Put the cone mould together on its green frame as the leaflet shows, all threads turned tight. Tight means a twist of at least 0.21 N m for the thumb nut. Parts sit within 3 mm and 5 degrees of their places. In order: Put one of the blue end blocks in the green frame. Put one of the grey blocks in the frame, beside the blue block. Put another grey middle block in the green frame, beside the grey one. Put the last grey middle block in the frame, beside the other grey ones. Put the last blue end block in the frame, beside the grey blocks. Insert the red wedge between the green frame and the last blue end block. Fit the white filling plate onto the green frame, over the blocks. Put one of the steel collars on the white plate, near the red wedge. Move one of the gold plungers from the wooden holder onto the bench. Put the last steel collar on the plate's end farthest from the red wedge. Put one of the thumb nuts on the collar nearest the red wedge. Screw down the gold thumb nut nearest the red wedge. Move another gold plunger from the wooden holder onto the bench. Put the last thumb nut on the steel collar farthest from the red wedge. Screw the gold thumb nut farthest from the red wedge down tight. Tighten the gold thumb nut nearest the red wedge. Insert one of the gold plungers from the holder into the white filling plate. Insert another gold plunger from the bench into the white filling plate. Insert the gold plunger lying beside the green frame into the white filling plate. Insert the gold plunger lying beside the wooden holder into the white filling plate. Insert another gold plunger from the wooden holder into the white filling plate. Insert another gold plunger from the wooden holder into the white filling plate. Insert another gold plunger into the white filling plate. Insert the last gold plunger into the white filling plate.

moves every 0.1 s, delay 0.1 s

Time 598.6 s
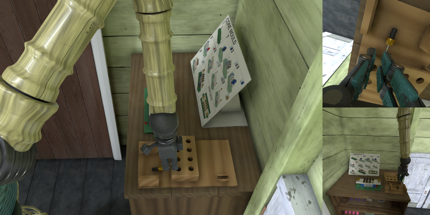C548 R507735399511599500497500600014e483562423

R499500500500500500511
R494502501500501502500
R487506504500501503500
R475511508500502505500
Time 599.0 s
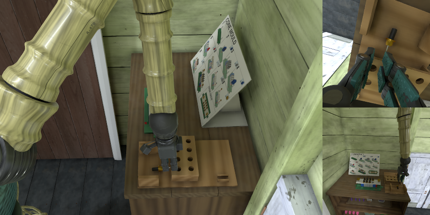C548 R506735399510600500498500600025e484562422

R463515512500503506500
R464518511500503506500
R473519508500502504500
R486521505500501503500e501523517
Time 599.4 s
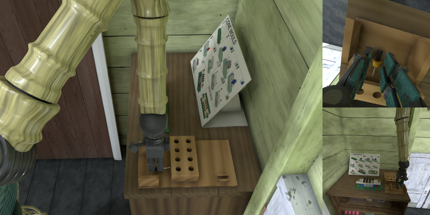C548 R494742403502600500502500600025e485567426

R495522502e502525517
R499517500e504520511
R500511499e502513507
R500505500e501506503
